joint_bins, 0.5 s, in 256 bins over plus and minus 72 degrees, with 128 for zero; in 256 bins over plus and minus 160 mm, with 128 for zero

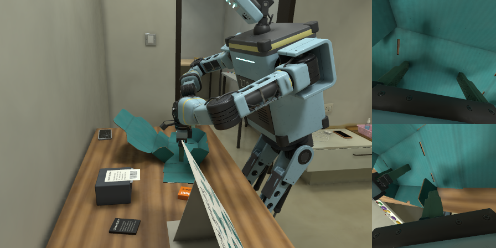R joints 68 68 -82 131 75 -46 76, 308 -173 850, 2 56 -83, -32 -78 -54, 0. L joints 87 10 -97 90 67 -79 68, 412 -16 795, 0 0 -100, -28 -96 0, 109. Torso joints 462. Base. Camera 718 1097 1333, -26 -91 -33, -96 27 2

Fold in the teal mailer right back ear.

118 139 135 99 182 153 49 0 128 128 128 128 128 128 128 255 128 128 128 128
